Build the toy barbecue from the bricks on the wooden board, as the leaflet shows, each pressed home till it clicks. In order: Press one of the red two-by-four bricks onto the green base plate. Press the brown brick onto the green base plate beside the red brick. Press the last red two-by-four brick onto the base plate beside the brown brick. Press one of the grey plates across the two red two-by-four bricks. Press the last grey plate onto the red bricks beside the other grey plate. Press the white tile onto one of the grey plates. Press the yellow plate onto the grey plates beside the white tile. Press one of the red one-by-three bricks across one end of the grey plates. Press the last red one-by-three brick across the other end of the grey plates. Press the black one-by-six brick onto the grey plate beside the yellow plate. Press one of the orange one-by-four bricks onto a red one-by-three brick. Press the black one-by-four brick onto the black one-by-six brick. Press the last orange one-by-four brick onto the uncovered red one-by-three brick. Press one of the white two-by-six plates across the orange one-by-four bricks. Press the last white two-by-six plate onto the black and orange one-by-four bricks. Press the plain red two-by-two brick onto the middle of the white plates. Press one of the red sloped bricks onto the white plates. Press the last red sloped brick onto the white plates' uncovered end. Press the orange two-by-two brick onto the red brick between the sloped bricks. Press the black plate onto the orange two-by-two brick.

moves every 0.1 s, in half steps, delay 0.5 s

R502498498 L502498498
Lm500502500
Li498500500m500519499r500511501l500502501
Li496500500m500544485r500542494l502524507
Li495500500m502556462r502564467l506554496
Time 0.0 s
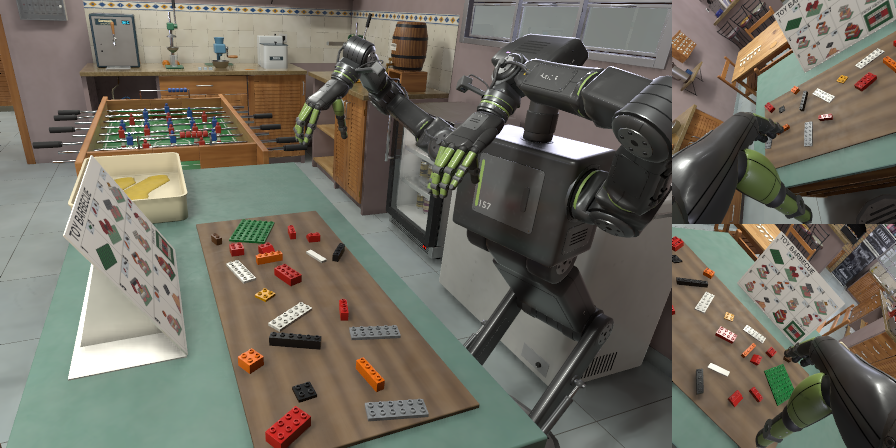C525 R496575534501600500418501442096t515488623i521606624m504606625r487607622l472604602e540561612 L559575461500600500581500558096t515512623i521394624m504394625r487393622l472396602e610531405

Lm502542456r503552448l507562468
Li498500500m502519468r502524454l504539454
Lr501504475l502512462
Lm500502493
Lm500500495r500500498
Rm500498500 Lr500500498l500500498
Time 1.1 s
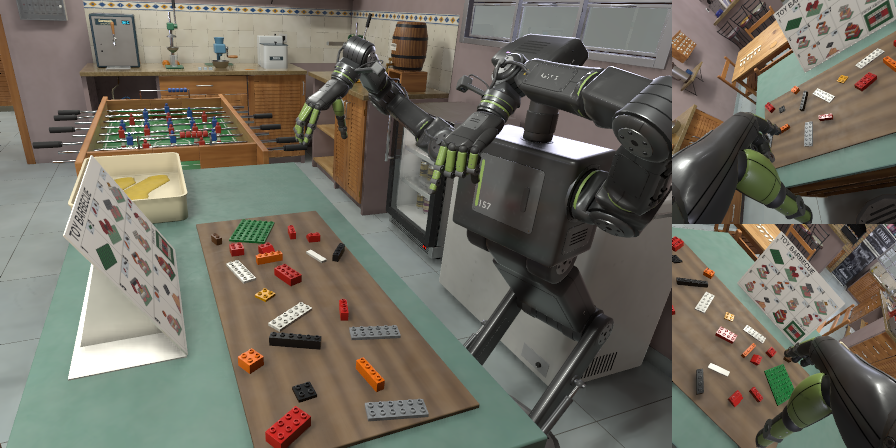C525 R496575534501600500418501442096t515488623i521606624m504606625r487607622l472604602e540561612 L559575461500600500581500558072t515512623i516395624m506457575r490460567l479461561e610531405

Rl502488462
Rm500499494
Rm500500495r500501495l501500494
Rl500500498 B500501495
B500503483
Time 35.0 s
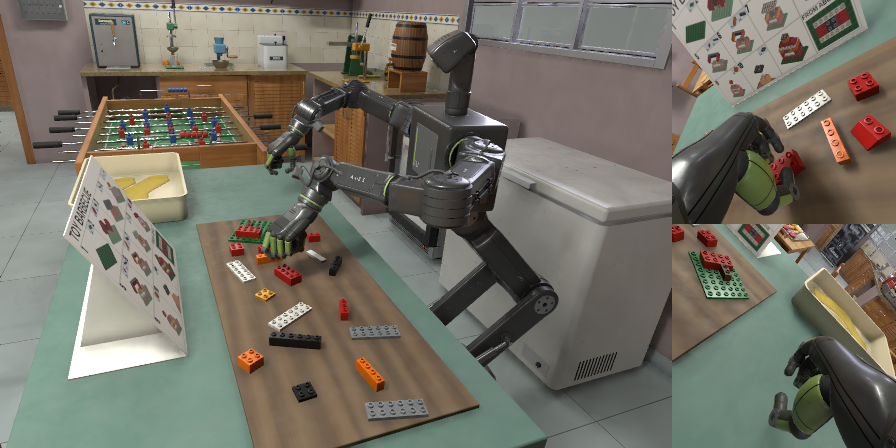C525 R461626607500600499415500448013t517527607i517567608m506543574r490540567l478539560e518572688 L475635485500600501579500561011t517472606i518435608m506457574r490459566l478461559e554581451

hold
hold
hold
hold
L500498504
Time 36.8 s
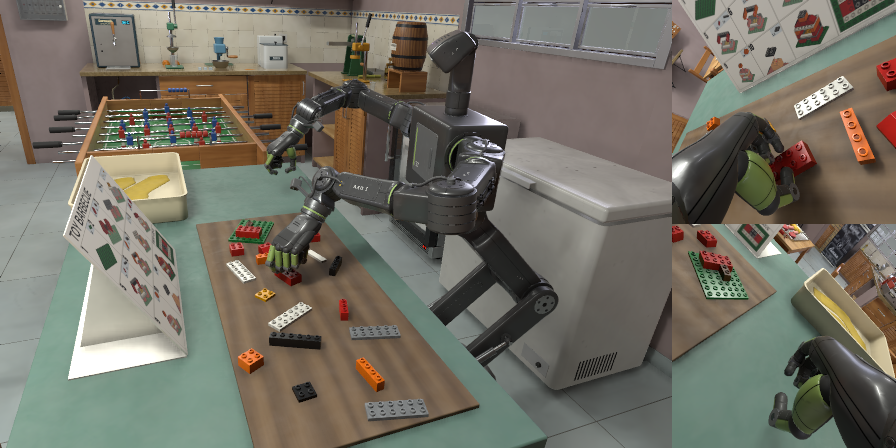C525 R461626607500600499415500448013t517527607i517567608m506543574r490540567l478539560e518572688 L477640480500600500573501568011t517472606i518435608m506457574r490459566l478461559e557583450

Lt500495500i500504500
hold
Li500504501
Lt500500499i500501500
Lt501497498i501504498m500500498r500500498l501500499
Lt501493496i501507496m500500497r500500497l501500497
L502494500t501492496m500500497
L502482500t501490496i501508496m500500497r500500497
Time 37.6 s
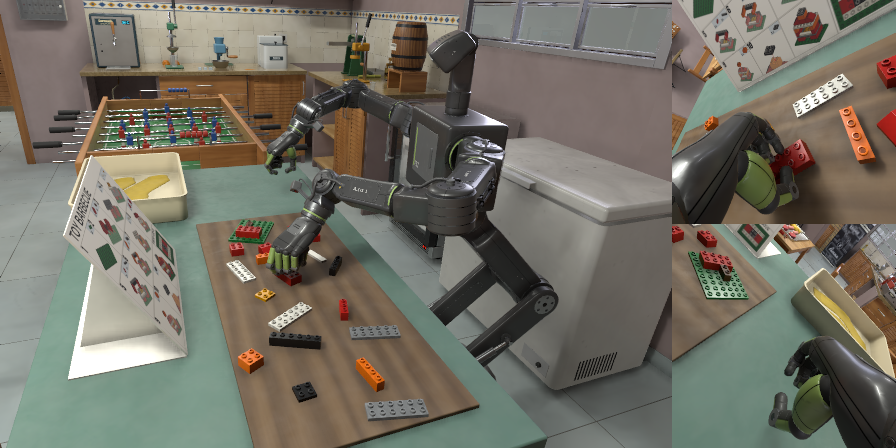C525 R461626607500600499415500448013t517527607i517567608m506543574r490540567l478539560e518572688 L477641480499600500573501568008t517470606i518436607m506457574r490459566l478461559e557584450

L500464504t501492497i501507497m500500497r500500497l501499498
L499448510500498500500t501495498i501505498m500500497l501499498
L488446535500490500500t501496498i501504499m500500497r500500497l500500498e462470522
L469456574500476500500m500500497l500500498
L456468601500468498500t500496498m500500497r500499497l500500498
L451476612500466498500l500499498
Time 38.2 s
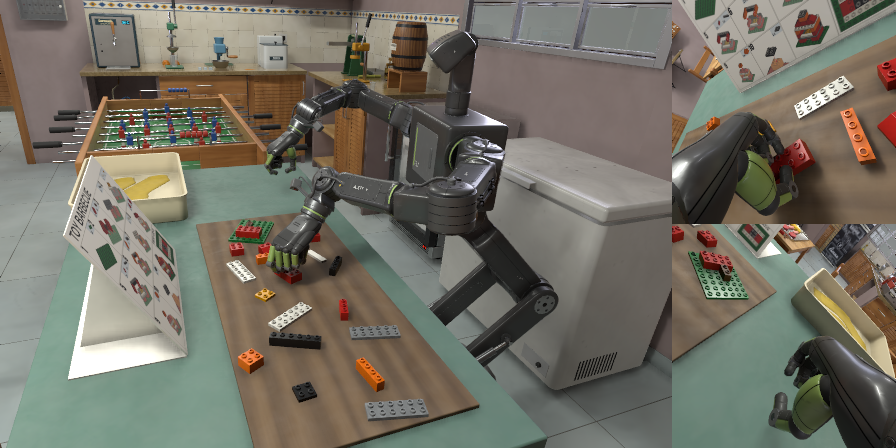C525 R461626607500600500415500448013t517527607i517567608m506543574r490540567l478539560e518572688 L477639480500600500573501568007t517469606i518437607m506457570r490460562l479461556e557583450

L455482609500466500500t500495498i501505498m500499498
L457488609500466500500t500494498i501506497m500499498r499499499l500499499e413474616
L457496611500466500500t500493497i501507496r499499499l500499499e423456633
L455500609498466502500t500492497i501508496m500499499e436482637
L455506605498468502500t501491496i502509496r500499499
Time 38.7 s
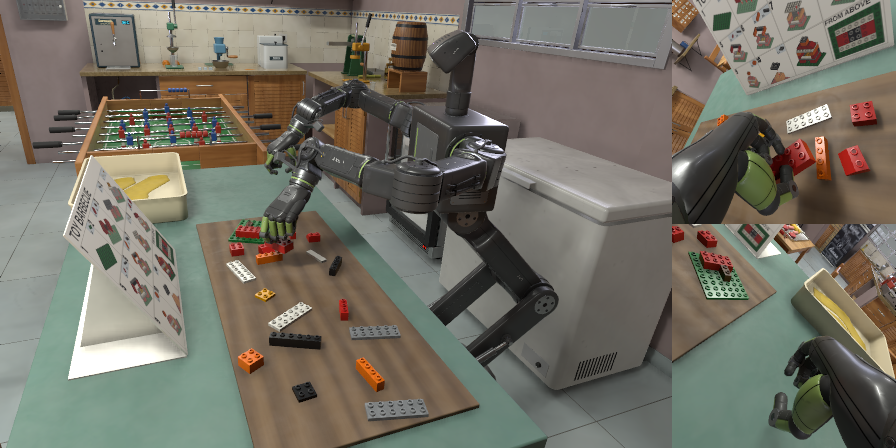C525 R461626607500600500415500448013t517527607i517567608m506543574r490540567l478539560e518572688 L469628498500600500559500581007t518469606i518437608m506457565r491459558l479460553e541578460

L458512597500470500500i502509496
L464514584502474500500t501490496
L473514565500480502500
L482512542500486502500
L491512525500492502500
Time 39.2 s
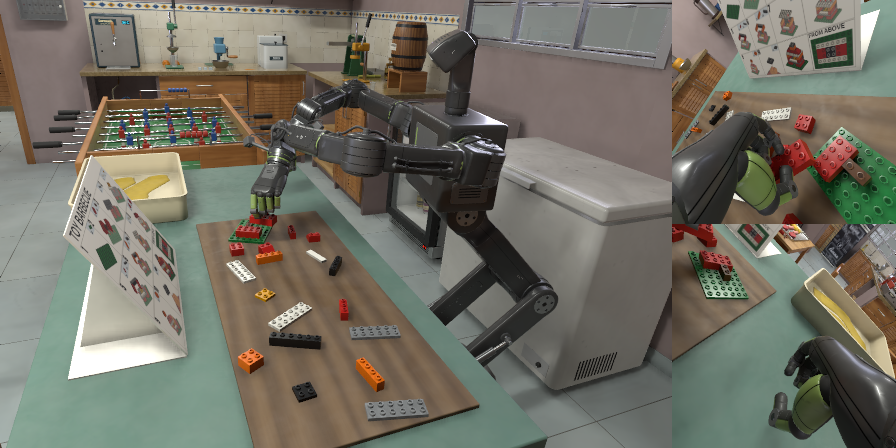C525 R461626608500600499415500448013t517527607i517567608m506543574r490540567l478539560e518572688 L456627528500600499530501595008t517469607i518438608m506455563r490458557l478458551e518572493

L497508510500496502500t501492496i501508496
Lt501495497i500506497m500500499
Lt501496498i500505498m500501500
hold
Lm500500501
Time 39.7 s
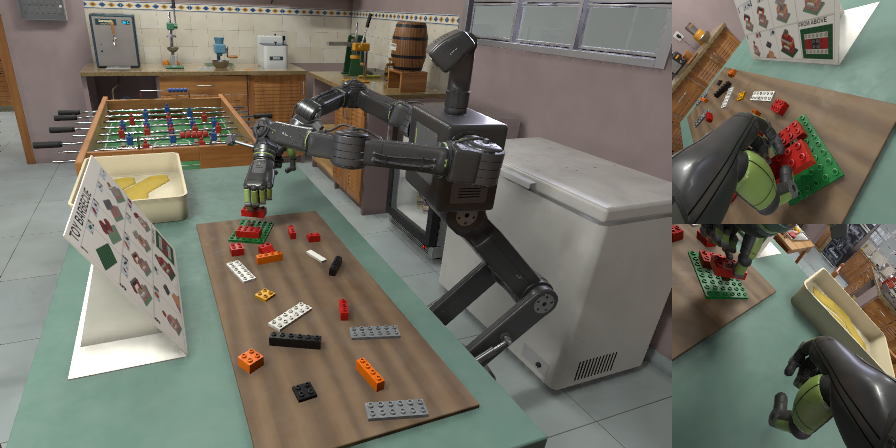C525 R461626608500600499415500448013t517527607i517567608m506543574r490540567l478539560e518572688 L448631547500600500510500599008t517469607i519438608m506455563r490457556l478458551e512579525

hold
Lt501495498
L504498496
hold
Li501505497m500500499
Lt500494497
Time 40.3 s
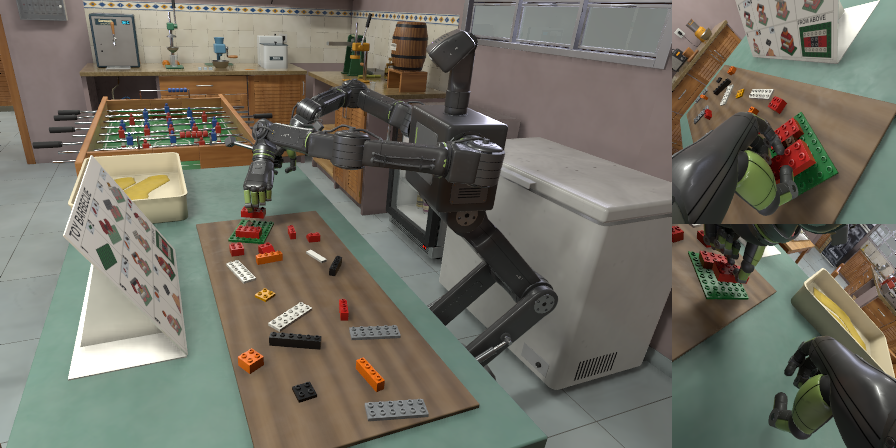C525 R461626608500600499415500448013t517527607i517567608m506543574r490540567l478539560e518572688 L447632548500600500509500600007t517469607i518438608m506456563r490457556l478458551e512580528

Li501506497
hold
hold
hold
hold
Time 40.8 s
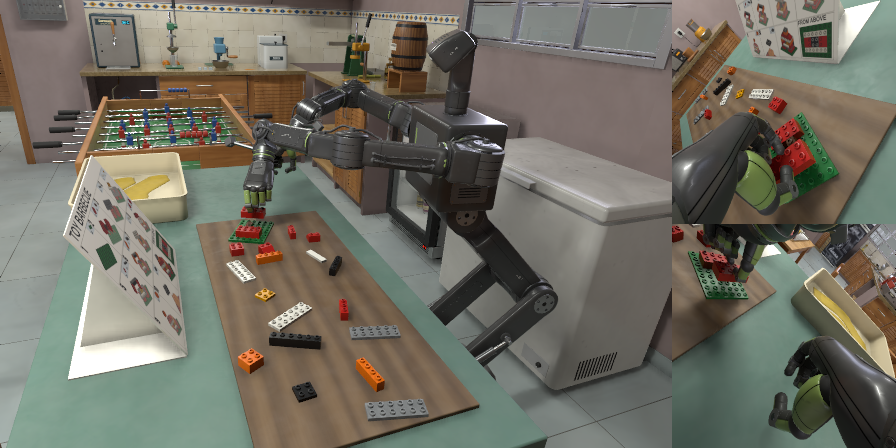C525 R461626608500600499415500448013t517527607i517567608m506543574r490540567l478539560e518572688 L447632548500600500509500600008t518469607i518438608m506455563r490457556l478458551e512580528

L502514500500502500500
L504530502500504500500
L504524498
L503510494t500493497
L505506493i501507497
L506506495
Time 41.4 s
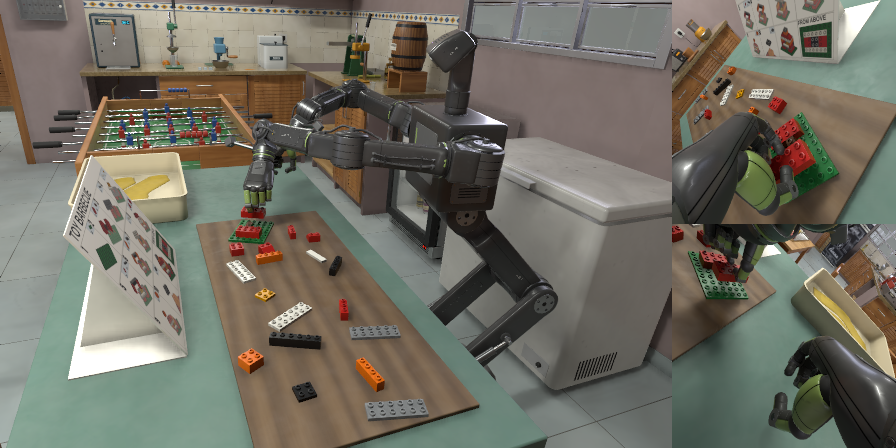C525 R461626608500600499415500448013t517527607i517567608m506543574r490540567l478539560e518572688 L447632548500600500509500600008t518469607i518438608m506455563r490457556l478458551e512580528

L506504497
L506504497
L506506497i501507496
L504506498t501492497
L504510498i502508496
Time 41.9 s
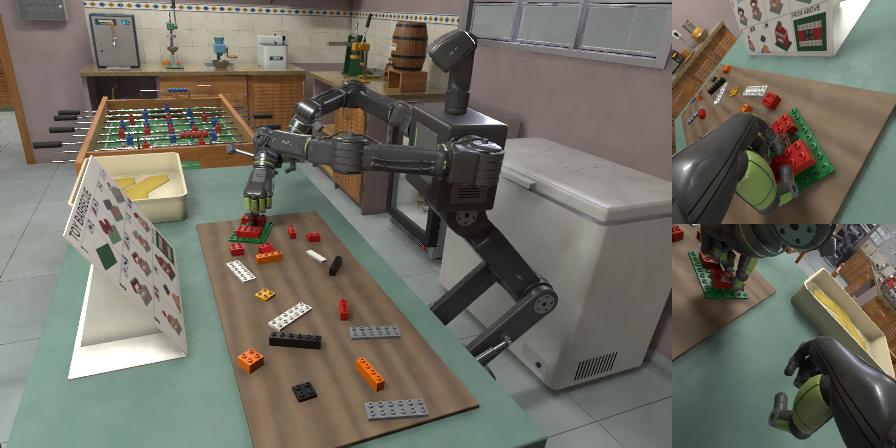C525 R461626608500600499415500448013t517527607i517567608m506543574r490540567l478539560e518572688 L447637548500600499511501599008t518469607i518438608m506455563r490457556l478458551e512583527

L504512498t501490496i502509496
hold
hold
L502508498
hold
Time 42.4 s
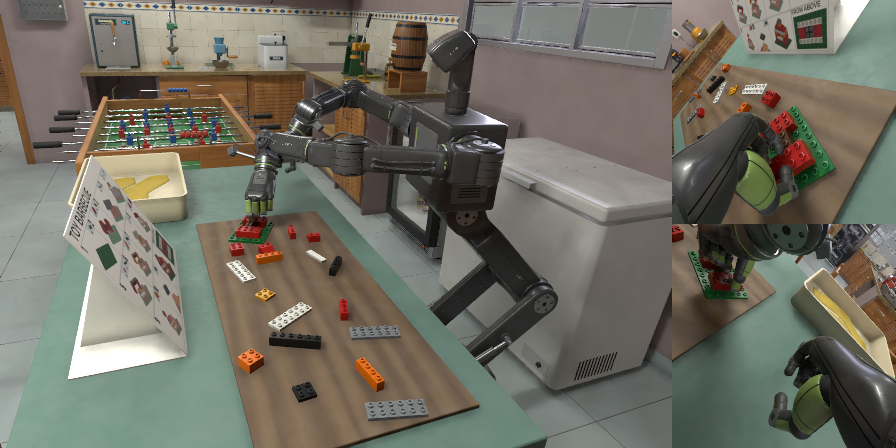C525 R461626608500600499415500448013t517527607i517567608m506543574r490540567l478539560e518572688 L448639548499600499511501599008t518469607i518438608m506455563r490457556l478458551e512584526

L502506498
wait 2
L502502498t500495498i501505498
L502500498t500500499i500501500
L502498498t500502500i500498500
L504494498t500504501i500496500
L504490498
L504486502t499502500i499497500m500501504r500502502l500501502
L504488522m500502507r500501504l501503503
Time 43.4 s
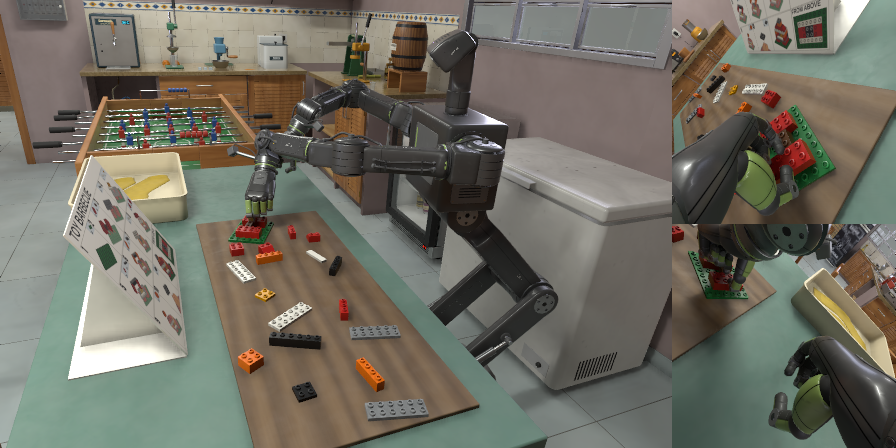C525 R461626608500600499415500448013t517527607i517567608m506543574r490540567l478539560e518572688 L448639548500600499511501599008t518469606i518438607m506455563r490457556l478458551e512584526

L506496538502500500500m500501509l500502505
L505504528r500501506l500501503
L503512508m500499505r500501505l500500502
L502522498r500501505l501500502e501506508
L504530498m500500502r500500502
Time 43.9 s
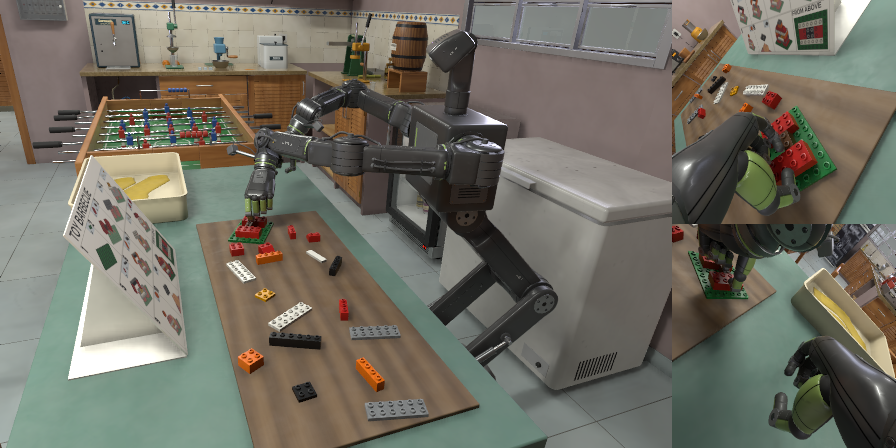C525 R461626608500600499415500448013t517527607i517567608m506543574r490540567l478539560e518572688 L448637548500600500511500599013t518473607i518434607m506455563r490458557l478459551e512583526

L502540500i499498504r500500501l500500502
L500546502i499496505l500500502
L502544504i498495507
L503538506i498494509
L503512506
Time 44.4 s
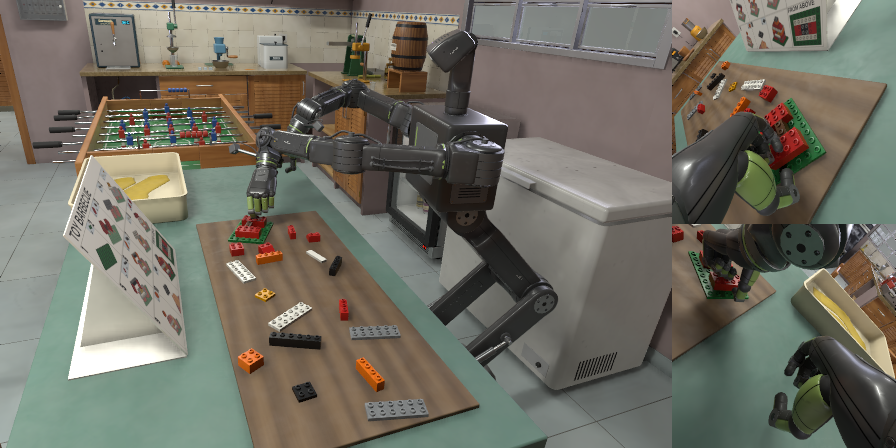C525 R461626608500600499415500448013t517527607i517567608m506543574r490540567l478539560e518572688 L448639553500600500511500599012t517473606i518435605m507456573r490460564l478461556e512584532

L502486504i498493510
L502484502i498493509
Li498493506
hold
Li499496502
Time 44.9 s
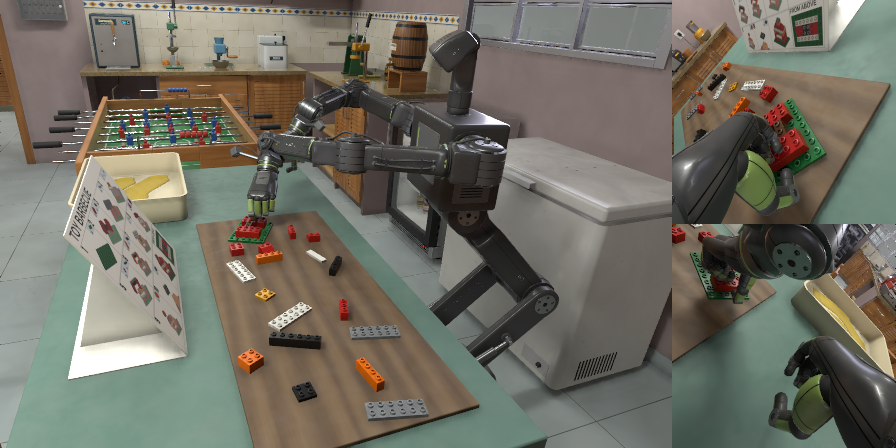C525 R461626608500600499415500448013t517527607i517567608m506543574r490540567l478539560e518572688 L448640552498600497510503599012t517473606i519436602m507456574r490460565l479461559e512585533

Li499497501
Li500498500
Li501503498r500500501l500500501
L504496498t501498500i501504497
L504490498i501504497
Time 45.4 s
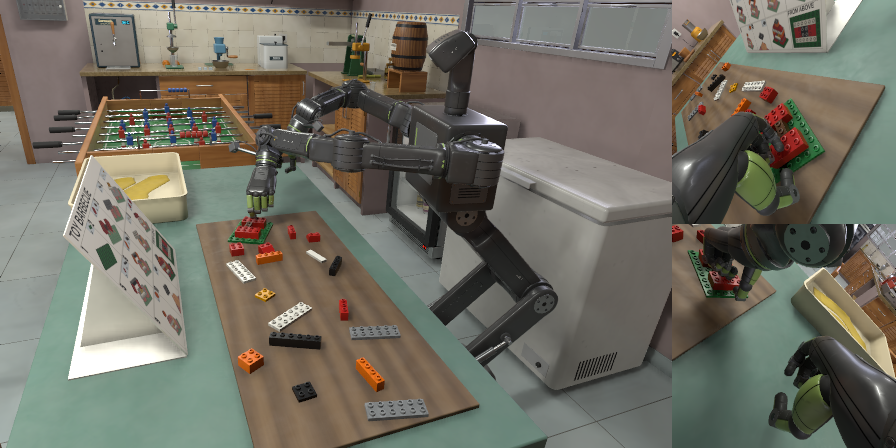C525 R461626608500600499415500448013t517527607i517567608m506543574r490540567l478539560e518572688 L448637554500600500511500599014t517473606i516431612m507456574r490460565l479461559e512583532

L504480496
L505472493t500499500i500501499
L514470476
L525474453500498500500
L538480422500496500500e500472401
L550488398500496500500e512452382
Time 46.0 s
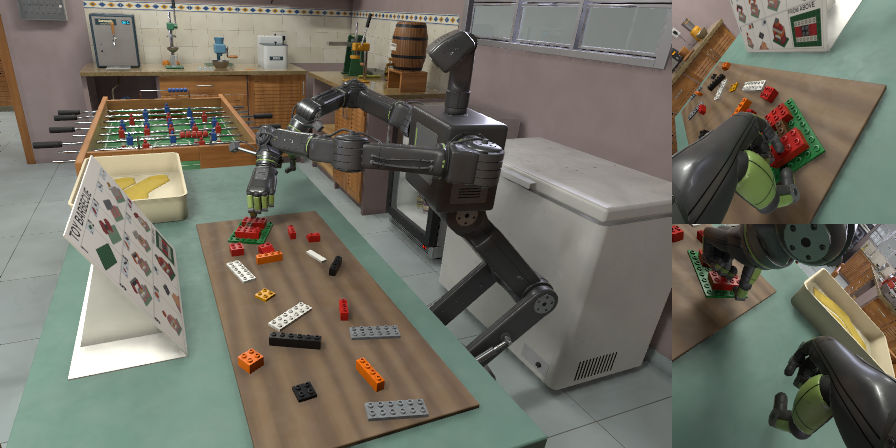C525 R461626608500600499415500448013t517527607i517567608m506543574r490540567l478539560e518572688 L448637553500600500511500599011t517472606i517434609m507456574r490460566l478461560e512583532

L557492388500496498500e524440385
L559494387500494498500e535444394
L557494390500494498500e542450403
L555494390502494498500e548464405
L555494390e555478406
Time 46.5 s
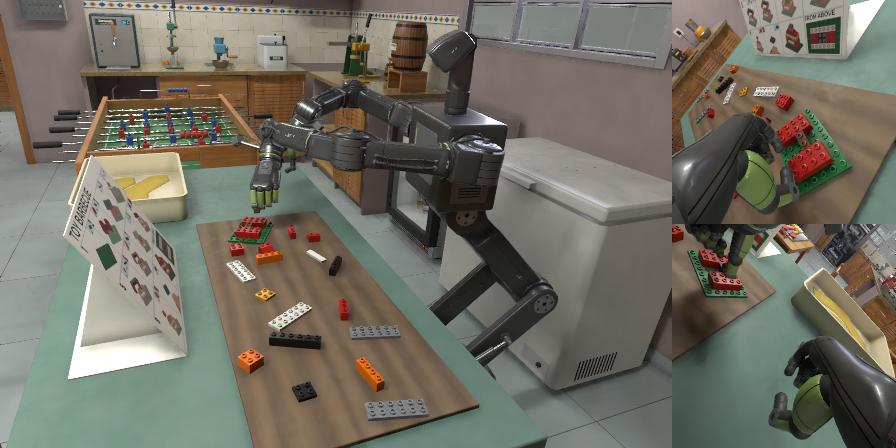C525 R461626608500600499415500448013t517527607i517567608m506543574r490540567l478539560e518572688 L453631544499600500510500600010t517471606i517435608m507456574r490460566l478461560e512577516

L555496388500496498500
L555496388500494498500
L553498392500494500500
L553500392500496500500e575504426
L553500392500496500500e580502433
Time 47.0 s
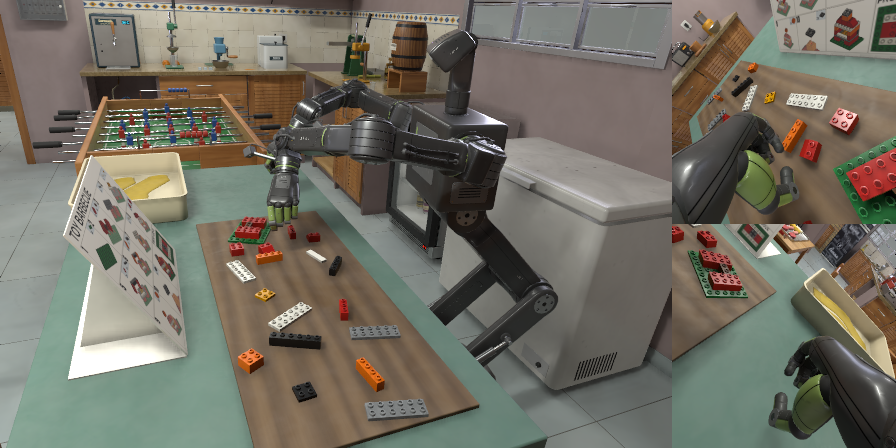C525 R461626608500600499415500448013t517527607i517567608m506543574r490540567l478539560e518572688 L468629513499600500505500600010t517471606i517435608m507456574r490460566l478461560e523563486

L553500392498496500500
L553502392498494500500
L553504390
L551504392500496500500
L553504392500494500500
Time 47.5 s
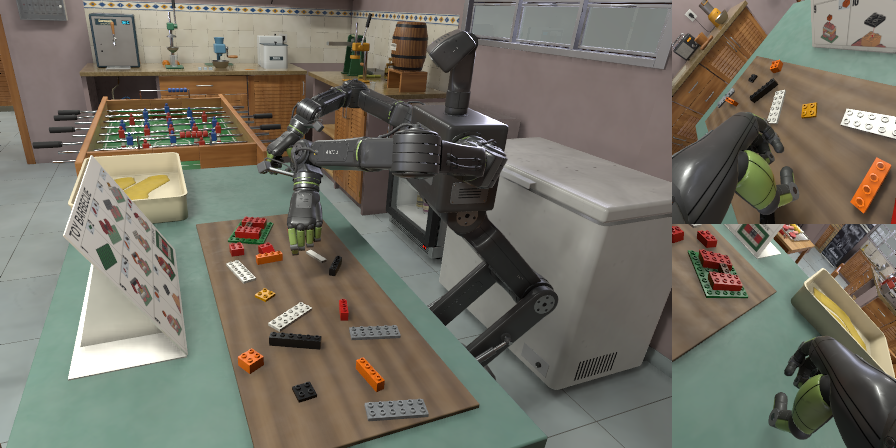C525 R461626607500600499415500448013t517527607i517567608m506543574r490540567l478539560e518572688 L483629483500600501501499600010t517471606i517435608m507456574r490460566l478461560e543563462

L553506392
L551506392498496500500
L551508394498494500500
L551508392
L551508392498496500500
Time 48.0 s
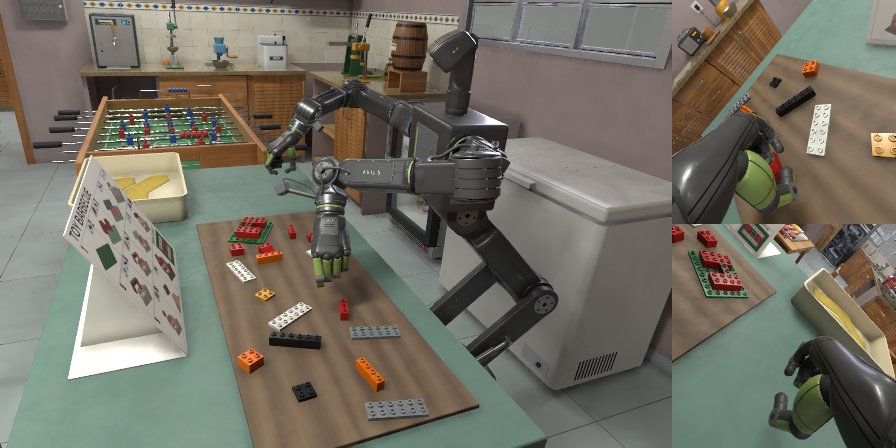C525 R461626607500600499415500448013t517527607i517567608m506543574r490540567l478539560e518572688 L498630452500600501497499600010t517471606i517435608m507456574r490460566l478461560e567568447

L551510392498494502500
L552510396
L548510401498496500500
L543508409498494500500
L535506426
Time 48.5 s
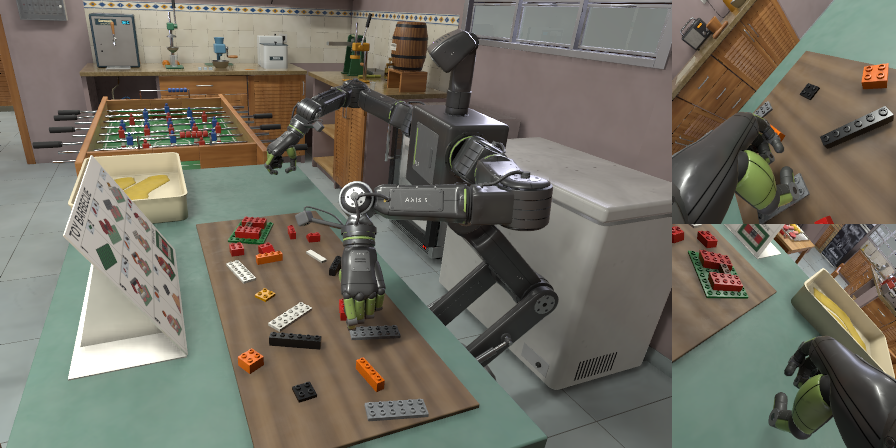C525 R461626607500600500415500448013t517527607i517567608m506543574r490540567l478539560e518572688 L513632422500600501492499600010t517471606i517435608m507456574r490460566l478461560e588577442

L526506443
L517508466
L510508483500498500500
L505504493
hold
